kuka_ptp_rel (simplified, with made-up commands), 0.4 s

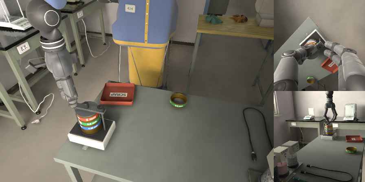R joints 123 13 -126 79 -69 37 -70, 893 -59 178, 0 0 -100, -74 -67 0, 31, tips 0 -28 177, 15 26 178, -15 27 178. Torso joints 460. Base. Camera 1289 267 580, -75 -19 -63, -24 97 -1

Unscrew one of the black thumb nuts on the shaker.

PTP_REL {A1 -3.52, A2 1.87, A3 6.69, A4 -1.49, A5 -6.65, A6 -4.38, A7 40.72}
